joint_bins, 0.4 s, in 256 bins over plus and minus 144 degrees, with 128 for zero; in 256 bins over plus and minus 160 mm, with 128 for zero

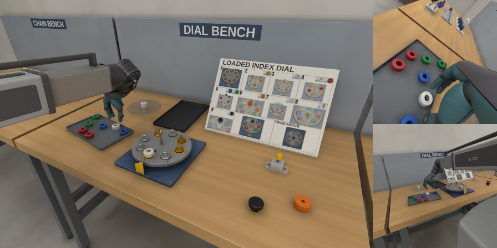R joints 3 84 162 37 -82 -89, 689 82 71, 0 -1 -100, 14 99 -1, 42, tips 14 19 122, 23 76 123, 6 76 123, -9 32 78, -19 32 71. Torso joints 618. Base. Camera 138 -590 494, 74 45 -50, 50 -86 -3

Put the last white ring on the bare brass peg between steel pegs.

126 127 140 128 129 127 114 128 128 128 128 128 128 128 128 128 128 128 128 128 128 128 128 128 128 128
